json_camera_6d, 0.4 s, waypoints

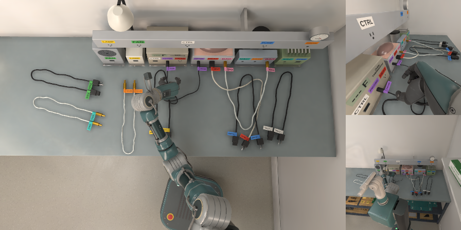R -11 -164 1202, 1 -53 85, 100 3 1, 24, tips 15 20 124, 15 74 126, 6 43 74, -10 40 66, -21 39 59. Base. Camera 2125, 0 -13 -99
{"arm": {"position": [-0.011, -0.164, 1.202], "rotation": [0.028, -0.847, -0.531, 1.000, 0.027, 0.009], "gripper": 0.024, "thumb": [0.015, 0.020, 0.124], "index": [0.015, 0.074, 0.126], "middle": [0.006, 0.043, 0.074], "ring": [-0.010, 0.040, 0.066], "little": [-0.021, 0.039, 0.059]}, "base": [0.000, 0.000, 0.000]}

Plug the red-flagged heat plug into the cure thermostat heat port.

{"arm": {"position": [-0.015, -0.161, 1.201], "rotation": [0.026, -0.846, -0.533, 1.000, 0.026, 0.008], "gripper": 0.024, "thumb": [0.015, 0.020, 0.124], "index": [0.016, 0.074, 0.126], "middle": [0.006, 0.043, 0.075], "ring": [-0.010, 0.040, 0.066], "little": [-0.021, 0.039, 0.059]}, "base": [0.037, 0.045, -0.132]}
